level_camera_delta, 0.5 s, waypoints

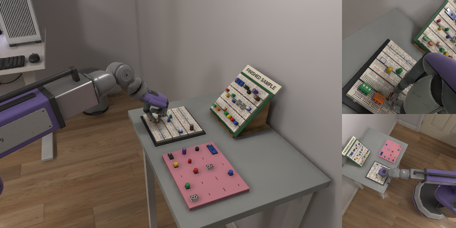R -55 549 788, 0 100 0, 93 0 36, 0, tips 15 39 121, 16 58 121, 7 32 72, -8 29 65, -17 31 57. Camera 1379, 0 56 83, 100 1 0

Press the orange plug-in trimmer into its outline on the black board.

R500500500t500498500i500501500m500500500r500500499l501500500
